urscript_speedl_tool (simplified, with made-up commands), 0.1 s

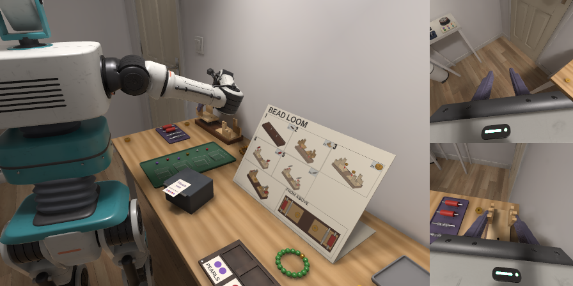R -58 489 1305, -37 73 57, 84 1 54, 69. L -829 272 1090, -2 71 71, 100 0 4, 46. Camera 586, -1 47 88, 100 2 0

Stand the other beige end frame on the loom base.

right: speedl(in_tool([-0.005, 0.001, -0.006, 0.00, 0.00, 0.00]), a=5)
right: rq_move(141)
left: speedl(in_tool([0.000, 0.000, 0.000, 0.00, 0.00, 0.00]), a=5)
left: rq_move(163)
